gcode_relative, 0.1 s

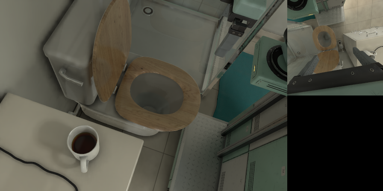R 485 24 1168, 1 1 -100, -3 100 1, 110. Camera 592 433 1548, 3 -45 -89, -94 -30 13

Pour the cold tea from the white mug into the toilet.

G91 G1 X8.2 Y7.5 Z-5.8 A1.0 B-0.4 C3.2 S110.0
